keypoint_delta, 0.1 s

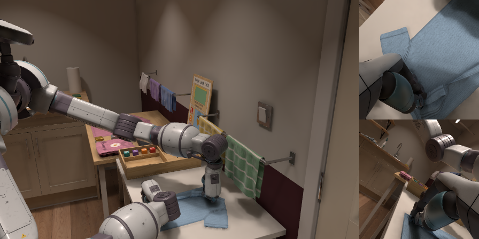R -143 717 1099, -17 81 57, -28 -59 76, 0, tips 21 51 153, 33 62 155, 5 61 155. L 103 712 1142, -12 74 66, -19 -67 72, 0, tips 20 -50 153, 31 -58 153, 5 -61 155. Base. Camera 1543, 0 31 95, 100 1 0

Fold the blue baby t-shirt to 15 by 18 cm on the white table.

R499499502502502495502503496t504526489i495485493m501492495 L500498501500503498500502497t505475490i497513494m501508495 B500500500
